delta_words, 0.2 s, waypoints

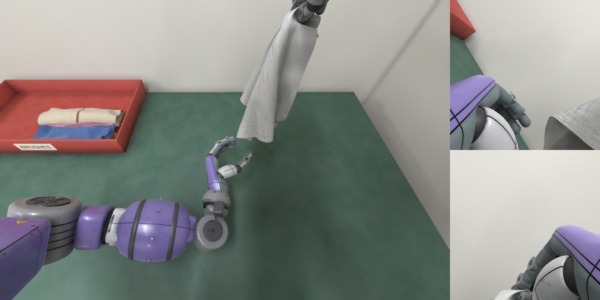R 113 111 338, 1 84 54, 0 -54 84, 0, tips 13 38 124, 22 49 125, 6 51 126, -13 47 122. L 39 420 310, 74 -5 68, 68 0 -74, 46, tips 15 -17 125, 21 -77 125, 4 -77 126, -13 -78 122. Base. Head 0 54. Camera 550, 0 81 59, 100 0 0

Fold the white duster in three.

R right 0 open 1t508538479i496476487m499487493r500500500 L right 6 up 1 away 5 ccw 1 close 1t500499500i500501500m500501500r500500500 B500500500 E499500
